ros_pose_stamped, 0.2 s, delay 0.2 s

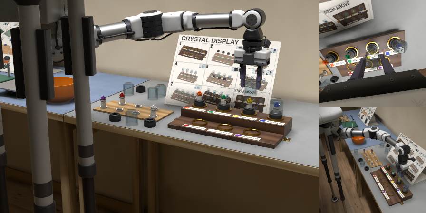R 441 -634 953, 0 -1 -100, -26 -96 1, 43. Base. Camera -1150 -721 1355, 93 24 -29, 25 -97 0
pose: {position: {x: 0.4409, y: -0.6341, z: 0.9535}, orientation: {x: 0.991, y: -0.132, z: -0.002, w: 0.004}}
gripper: {position: 0.0430}
base: {forward: 0.0000, left: 0.0000, turn_left: 0.000}

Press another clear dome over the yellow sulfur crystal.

pose: {position: {x: 0.4432, y: -0.6330, z: 0.9122}, orientation: {x: 0.991, y: -0.133, z: -0.002, w: 0.004}}
gripper: {position: 0.0342}
base: {forward: 0.0000, left: -0.0001, turn_left: 0.000}
